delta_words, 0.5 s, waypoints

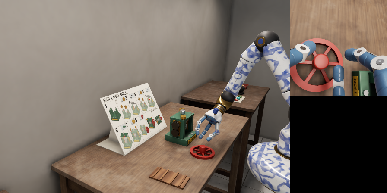R 283 510 1062, -60 66 -44, -59 0 81, 40, tips 0 -46 147, 17 9 148, -17 9 147. Base. Camera 1402, 0 28 96, 100 -1 0

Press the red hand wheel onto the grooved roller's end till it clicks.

R down 10 away 1 close 5t500497500i496498499m504498499 B500500500
